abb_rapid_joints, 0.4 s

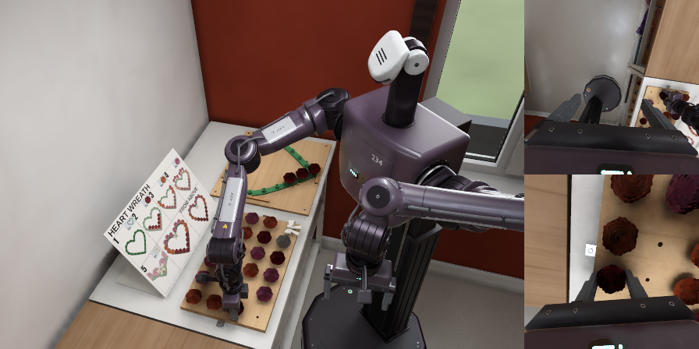R joints 76 12 -105 63 -68 -4 -5, 530 -62 18, 0 0 -100, -54 -84 0, 49. L joints 166 50 -141 126 -79 42 -165, 371 258 384, 0 0 -100, 72 -70 0, 110. Torso joints 803. Base. Camera 768 614 1213, -34 -65 -67, -87 50 -4
T_ROB_R: MoveAbsJ [76.2,12.1,-104.6,63.1,-68.2,-4.3,-5.3], vmax, fine, tool0;
T_ROB_R: g_MoveTo 48.7;
T_ROB_L: MoveAbsJ [165.6,49.9,-140.8,125.9,-78.7,41.8,-164.8], vmax, fine, tool0;
T_ROB_L: g_MoveTo 110.0;
Set_torso [802.7];
Set_base [0.0,0.0,0.0];

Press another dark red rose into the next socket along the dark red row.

T_ROB_R: MoveAbsJ [77.7,13.3,-103.5,65.7,-70.1,-4.2,-4.1], vmax, fine, tool0;
T_ROB_R: g_MoveTo 34.6;
Set_base [0.0,-0.1,0.0];
